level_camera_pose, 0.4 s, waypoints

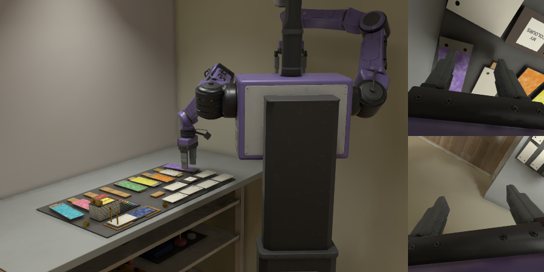R 337 217 1935, 0 100 0, -100 0 -1, 94. L -73 625 2045, 0 100 -1, -43 -1 -90, 64. Base. Camera 678, 0 24 97, 100 1 0
R584554734500600500400500499094 L482656761500600499457499410064 B500500500

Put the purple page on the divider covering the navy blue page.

L486658769500600500449500414064
